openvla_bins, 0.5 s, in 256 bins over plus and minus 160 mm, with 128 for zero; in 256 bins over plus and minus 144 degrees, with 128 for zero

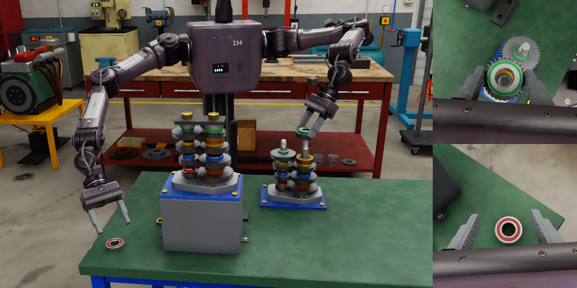R -297 233 1210, 45 84 -31, -81 23 -55, 74. L 293 -43 1382, -51 85 12, -34 -33 88, 58. Base. Camera 719, -2 -93 -36

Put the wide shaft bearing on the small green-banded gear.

127 140 132 128 128 128 172 129 132 131 128 128 128 112 128 128 128
